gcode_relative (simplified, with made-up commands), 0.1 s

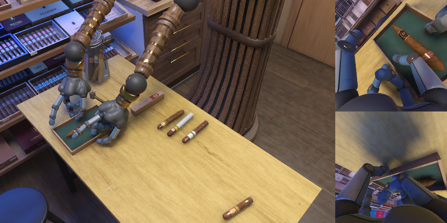R 847 -173 773, 36 21 -91, -12 98 18, 21, tips 0 -21 179, -26 0 113, -1 20 181, -109 0 179. L 846 -8 774, 65 -21 -73, -12 -98 18, 25, tips 0 19 179, 110 0 179, 0 -25 179, 26 0 113. Camera 1186 754 1703, -49 -50 -71, -71 70 0

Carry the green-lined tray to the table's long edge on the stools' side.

T1 G91 G1 X0.0 Y0.0 Z0.0 A0.0 B0.0 C0.0 S23.8
T1 M100 (middle) 0.4 -3.1 -0.5
